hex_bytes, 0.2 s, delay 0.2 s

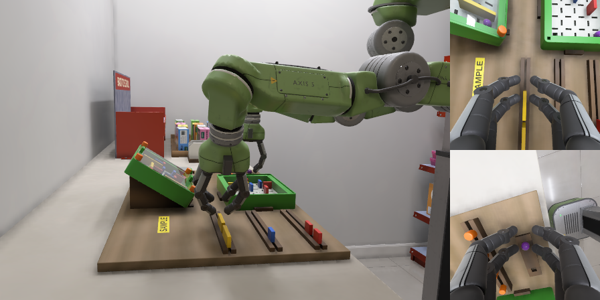R 88 237 1215, 0 100 0, 99 0 -11, 23, tips 18 -19 146, 18 19 147, -18 19 147, -18 -19 147. L -7 210 711, -7 91 42, 99 0 16, 15, tips 18 16 147, 18 -15 147, -18 -16 147, -18 15 147. Base. Camera 277, 0 15 99, 100 -2 0

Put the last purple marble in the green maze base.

800800800800800800E4F8008348008007D18008007C680080082F800800800800800800800E16800800800800800800800800800800800800800800800
